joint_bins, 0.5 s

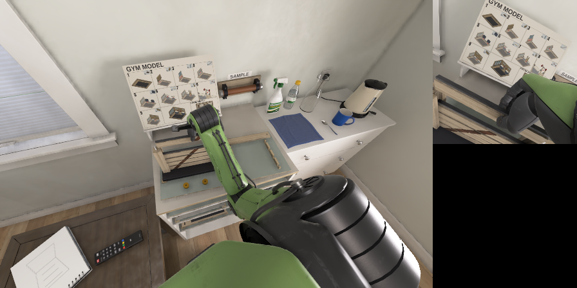R joints 20 7 122 -103 24, 529 -194 241, 7 13 -99, 93 -36 2, 8, tips 16 35 124, 24 58 125, 7 58 125, -10 43 56. Torso joints 843. Base. Head -33 52. Camera 113 -42 742, 52 -34 -79, -55 -84 0

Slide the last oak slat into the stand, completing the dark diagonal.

127 128 128 129 128 0 128 128 128 128 128 128 128 128 129 128 128 128 128 128 128 128 128 128
